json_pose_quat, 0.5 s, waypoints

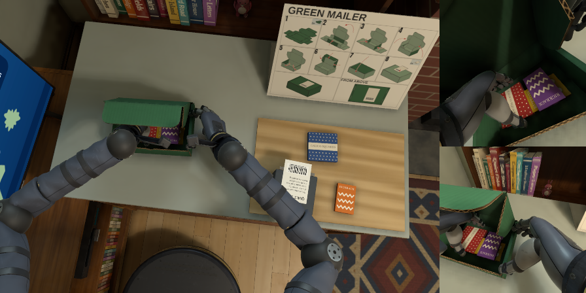R 627 -11 245, -3 58 -81, 100 0 -4, 84, tips 15 -3 124, 21 96 125, 4 96 125, -13 96 121, -28 97 106. L 635 127 197, 0 0 -100, -100 -5 0, 92, tips 15 6 124, 21 -101 125, 4 -101 126, -13 -102 121, -27 -97 106. Base. Camera 351 -127 1214, 24 3 -97, 11 -99 0
{"right": {"position": [0.627, -0.011, 0.245], "rotation": [0.228, -0.677, -0.670, -0.202], "gripper": 0.084, "thumb": [0.015, -0.003, 0.124], "index": [0.021, 0.096, 0.125], "middle": [0.004, 0.096, 0.125], "ring": [-0.013, 0.096, 0.121], "little": [-0.028, 0.097, 0.106]}, "left": {"position": [0.635, 0.127, 0.197], "rotation": [0.001, -0.724, 0.690, 0.000], "gripper": 0.092, "thumb": [0.015, 0.006, 0.124], "index": [0.021, -0.101, 0.125], "middle": [0.004, -0.101, 0.126], "ring": [-0.013, -0.102, 0.121], "little": [-0.027, -0.097, 0.106]}, "base": [0.000, 0.000, 0.000]}

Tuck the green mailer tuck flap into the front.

{"right": {"position": [0.625, -0.011, 0.235], "rotation": [0.230, -0.676, -0.672, -0.195], "gripper": 0.069, "thumb": [0.009, 0.002, 0.124], "index": [0.019, 0.090, 0.126], "middle": [0.005, 0.096, 0.126], "little": [-0.027, 0.097, 0.106]}, "left": {"position": [0.636, 0.127, 0.203], "rotation": [0.010, -0.724, 0.690, -0.007], "gripper": 0.065, "thumb": [0.015, -0.009, 0.125], "index": [0.021, -0.086, 0.126], "middle": [0.004, -0.086, 0.126], "ring": [-0.012, -0.085, 0.121], "little": [-0.027, -0.084, 0.109]}}
